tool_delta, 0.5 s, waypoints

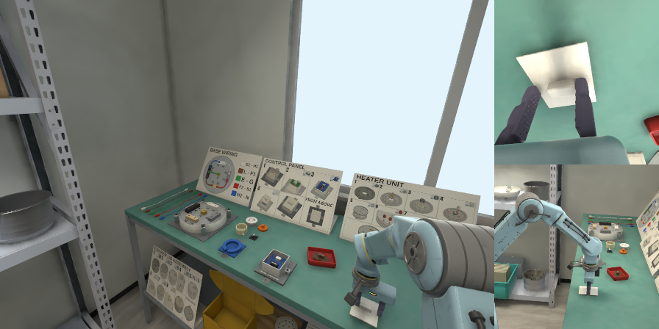R 337 600 507, 0 100 0, -83 0 56, 46. Base. Camera 1473, 0 31 95, 100 0 0

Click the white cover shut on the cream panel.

R500500500500500500454
